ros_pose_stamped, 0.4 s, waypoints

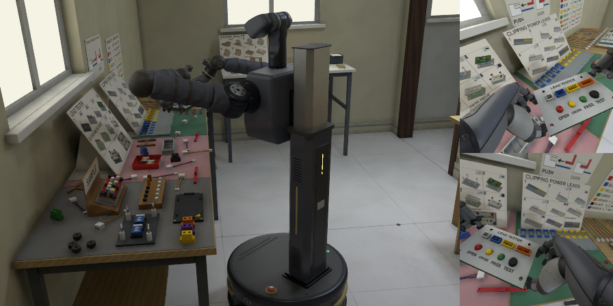R 566 22 154, -18 37 -91, 91 42 -1, 30, tips 15 16 124, 15 78 125, 6 43 74, -10 40 66, -22 39 60. L 494 183 155, 16 -39 -91, -92 -40 1, 29, tips 15 -16 124, 15 -78 126, 7 -43 74, -10 -40 66, -21 -39 59. Base. Camera -1080 1318 659, 69 -64 -35, -69 -72 -4
right_pose: {position: {x: 0.5656, y: 0.0224, z: 0.1544}, orientation: {x: -0.529, y: -0.822, z: -0.112, w: 0.180}}
right_gripper: {position: 0.0296}
right_thumb: {thumb_x: 0.0151, thumb_y: 0.0159, thumb_z: 0.1244}
right_index: {index_x: 0.0151, index_y: 0.0776, index_z: 0.1251}
right_middle: {middle_x: 0.0060, middle_y: 0.0434, middle_z: 0.0740}
right_ring: {ring_x: -0.0095, ring_y: 0.0405, ring_z: 0.0656}
right_little: {little_x: -0.0216, little_y: 0.0391, little_z: 0.0596}
left_pose: {position: {x: 0.4940, y: 0.1829, z: 0.1548}, orientation: {x: 0.817, y: -0.534, z: 0.178, w: 0.121}}
left_gripper: {position: 0.0294}
left_thumb: {thumb_x: 0.0150, thumb_y: -0.0161, thumb_z: 0.1241}
left_index: {index_x: 0.0150, index_y: -0.0777, index_z: 0.1256}
left_middle: {middle_x: 0.0065, middle_y: -0.0432, middle_z: 0.0742}
left_ring: {ring_x: -0.0098, ring_y: -0.0403, ring_z: 0.0658}
left_little: {little_x: -0.0210, little_y: -0.0391, little_z: 0.0593}
base: {forward: 0.0000, left: 0.0000, turn_left: 0.000}

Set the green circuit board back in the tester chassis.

right_pose: {position: {x: 0.5632, y: 0.0261, z: 0.1560}, orientation: {x: -0.527, y: -0.822, z: -0.114, w: 0.182}}
right_gripper: {position: 0.0287}
right_thumb: {thumb_x: 0.0211, thumb_y: 0.0166, thumb_z: 0.1242}
right_index: {index_x: 0.0162, index_y: 0.0773, index_z: 0.1254}
right_middle: {middle_x: 0.0062, middle_y: 0.0427, middle_z: 0.0732}
right_ring: {ring_x: -0.0096, ring_y: 0.0406, ring_z: 0.0655}
right_little: {little_x: -0.0214, little_y: 0.0391, little_z: 0.0597}
left_pose: {position: {x: 0.4943, y: 0.1801, z: 0.1563}, orientation: {x: 0.816, y: -0.535, z: 0.181, w: 0.122}}
left_gripper: {position: 0.0301}
left_thumb: {thumb_x: 0.0203, thumb_y: -0.0151, thumb_z: 0.1245}
left_index: {index_x: 0.0161, index_y: -0.0775, index_z: 0.1258}
left_middle: {middle_x: 0.0065, middle_y: -0.0432, middle_z: 0.0743}
left_ring: {ring_x: -0.0099, ring_y: -0.0402, ring_z: 0.0658}
left_little: {little_x: -0.0207, little_y: -0.0391, little_z: 0.0594}
base: {forward: 0.0000, left: 0.0000, turn_left: -0.045}
